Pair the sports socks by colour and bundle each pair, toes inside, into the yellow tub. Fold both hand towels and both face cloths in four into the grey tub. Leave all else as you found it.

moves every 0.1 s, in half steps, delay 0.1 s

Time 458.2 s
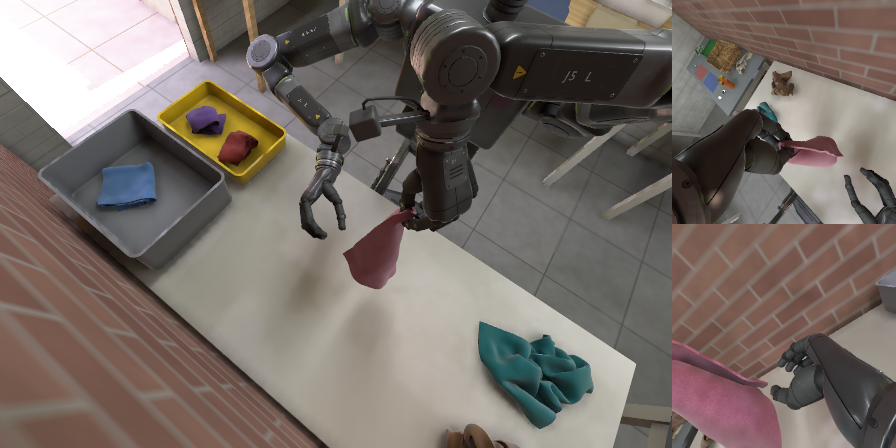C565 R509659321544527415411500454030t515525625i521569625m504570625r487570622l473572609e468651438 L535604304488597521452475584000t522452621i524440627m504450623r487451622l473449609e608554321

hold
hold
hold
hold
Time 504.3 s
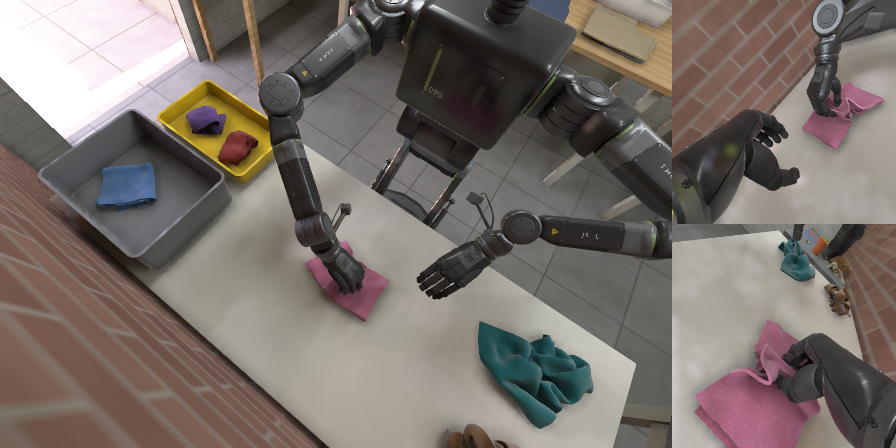C565 R523715311501600499580498439007t515542622i520564625m503562625r487559622l473559610e479638391 L571684302479597488584525549049t515485624i521421625m504420626r487421621l473418609e673614302

R500464503
R500462503
R500460503r501498500e492470499
R497458502
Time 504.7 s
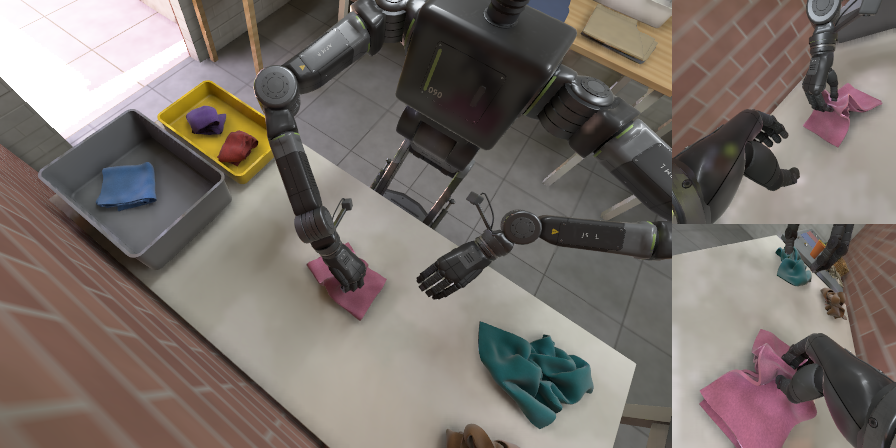C565 R523709311501600499580499439007t515541622i521563625m503562625r487559622l473559610e477634392 L571684302479597488583525549049t515485624i521421625m504420626r487421621l473418609e673614302

R491454502
R482450504499500498500r500498499
R467446506498500497500
R452442507496500495500
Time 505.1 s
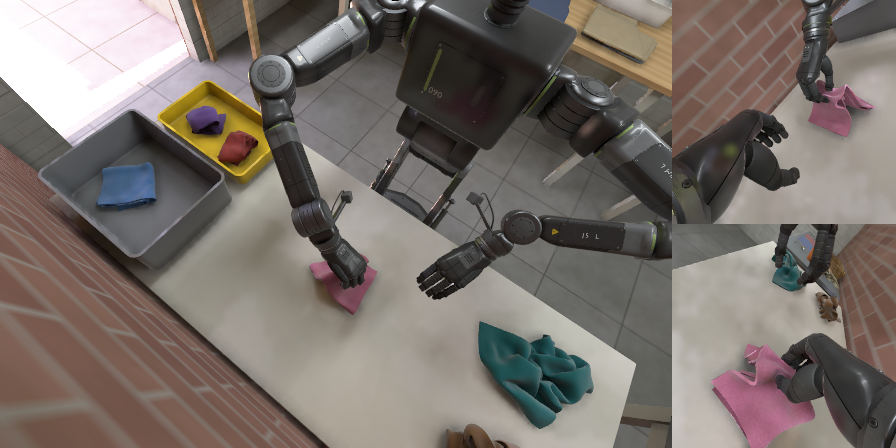C565 R522700311501600499580498439007t515541622i521563625m503562625r488558622l473559610e475628393 L571684302479597488583525549049t515485624i521421625m504420626r487421621l473418609e673614302

R442440508495500494500
R438442509495500494500e481484528
R439444507495500494500l500499500e484484525
R444444506495500494500e486484521
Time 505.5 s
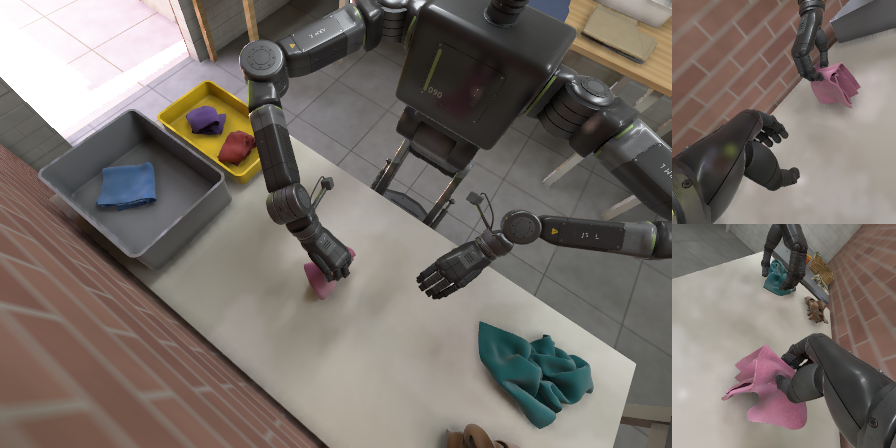C565 R511688311505600496579493439007t515542622i521564626m503562625r487558622l473559610e470625399 L571684302479597488584525549049t515485624i521421625m504420626r487421621l473418609e673614302

R449448507498500494500
R454450506496500495500
R455450505495500494500m501490496
R455452505495500494500
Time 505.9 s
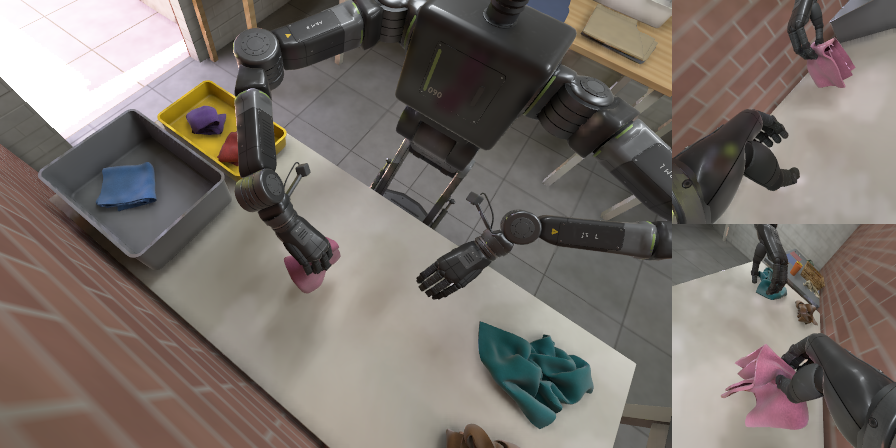C565 R500677312510599493579488440006t515542622i521564626m503563625r487558622l473558609e468622404 L571684302479597488583525549049t515485624i521421625m504420626r487421621l473418609e673614302

R458454505495500494500t504526487i499479492
R458456505495500494500
R458456505495500494500
R460458504495500494500e498484504
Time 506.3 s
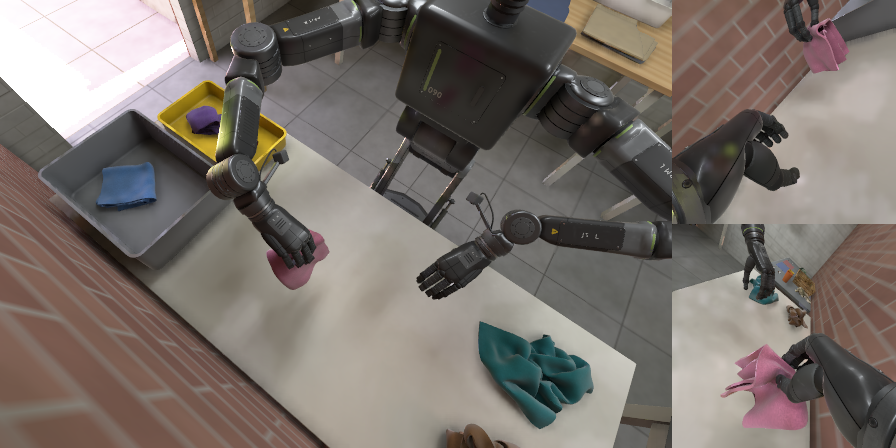C565 R491668312514598489578482440006t515542622i520564626m503563625r487558622l473558609e466621406 L571684302479597488583525549049t515485624i521421625m504420626r487421621l473418609e673614302

R461458506494500492500
R463462504494500492500
R477476503m501489496
R491490502
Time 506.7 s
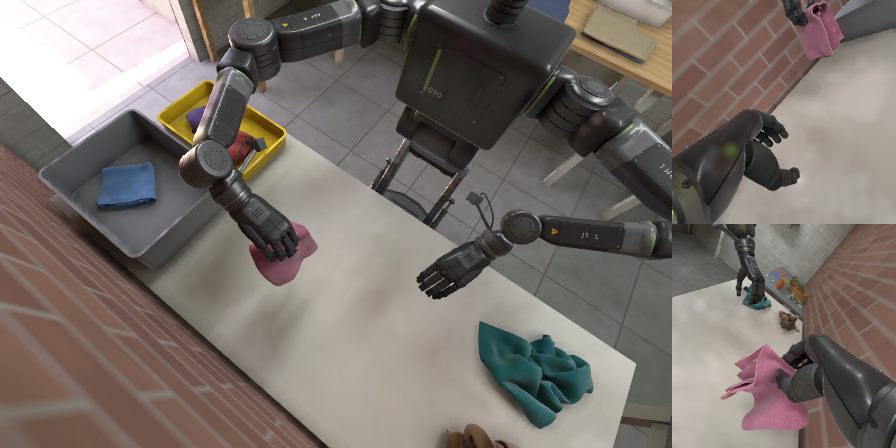C565 R483660312519597485577476441006t515543622i520564626m503563625r487558622l473558609e466619406 L571684302479597488583525549049t515485624i521421625m504420626r487421621l473418609e673614302

hold
hold
hold
hold
